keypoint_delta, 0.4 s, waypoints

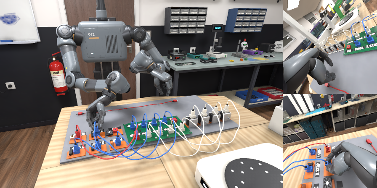R -188 394 556, 16 69 -71, -96 28 5, 0, tips 14 35 123, 24 58 125, 6 45 63, -14 42 56. L 124 346 790, 22 97 -2, -80 19 57, 11, tips 16 -27 123, 25 -65 125, 6 -44 74, -13 -40 66. Base. Camera 444, 0 41 91, 100 1 0

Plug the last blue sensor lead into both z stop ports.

R499506498501501501501501501t505523491i498478490m500500501r500500500 L500501499500499500500499500t499500500i500500500m500500500r500500500 B500500500
